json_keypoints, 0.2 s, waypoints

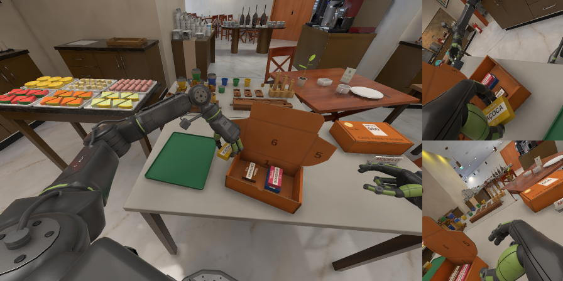R 529 -270 953, 2 95 -31, 100 -2 1, 52, tips 15 13 124, 24 81 125, 6 80 125, -10 40 66, -21 39 59. L 489 151 926, 16 -3 -99, 16 99 0, 40, tips 15 -18 124, 24 -73 126, 6 -73 126, -10 -43 56, -22 -42 51. Base. Head 25 42. Camera 99 34 1338, 67 31 -67, 42 -91 0
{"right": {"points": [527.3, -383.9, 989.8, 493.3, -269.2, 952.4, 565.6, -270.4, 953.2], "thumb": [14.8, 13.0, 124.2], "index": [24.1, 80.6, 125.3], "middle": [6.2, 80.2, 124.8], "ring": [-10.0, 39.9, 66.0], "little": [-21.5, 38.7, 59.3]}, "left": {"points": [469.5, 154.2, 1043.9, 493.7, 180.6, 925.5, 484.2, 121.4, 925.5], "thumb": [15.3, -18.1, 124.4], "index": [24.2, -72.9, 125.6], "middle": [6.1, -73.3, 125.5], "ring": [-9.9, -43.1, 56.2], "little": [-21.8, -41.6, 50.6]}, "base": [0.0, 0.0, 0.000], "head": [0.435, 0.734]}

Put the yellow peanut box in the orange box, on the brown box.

{"right": {"points": [527.3, -383.1, 990.6, 493.2, -268.7, 952.5, 564.9, -269.5, 953.6], "thumb": [14.9, 13.7, 124.2], "index": [24.0, 80.7, 125.3], "middle": [6.1, 80.3, 124.7], "ring": [-10.1, 40.9, 65.0], "little": [-21.2, 38.6, 59.3]}, "left": {"points": [481.2, 75.8, 1041.5, 501.2, 99.1, 923.2, 500.9, 52.9, 923.1], "thumb": [16.1, -31.1, 122.0], "index": [22.8, -66.2, 124.3], "middle": [6.6, -66.7, 123.3], "ring": [-10.0, -43.4, 56.2], "little": [-21.1, -40.8, 51.0]}, "base": [0.0, -0.2, 0.000], "head": [0.432, 0.734]}
